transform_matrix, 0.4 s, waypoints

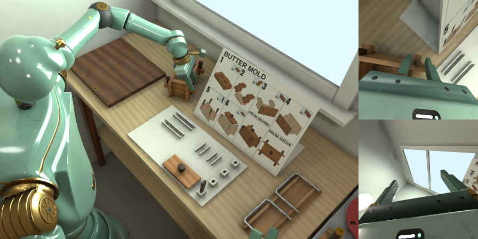R 551 -365 383, 53 59 61, 56 29 -77, 110. L 562 408 90, 33 -17 -93, -46 -89 0, 36. Base. Camera 324 -616 1079, 11 64 -76, 99 -17 1
right matrix: 0.632 0.564 0.531 0.551 -0.753 0.285 0.593 -0.365 0.183 -0.775 0.605 0.383; gripper: 0.110
left matrix: 0.824 -0.460 0.329 0.562 -0.427 -0.888 -0.173 0.408 0.372 0.002 -0.928 0.090; gripper: 0.036
base: 0.000 0.000 0.000

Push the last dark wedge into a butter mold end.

left matrix: 0.800 -0.511 0.316 0.560 -0.474 -0.860 -0.190 0.396 0.369 0.003 -0.930 0.134
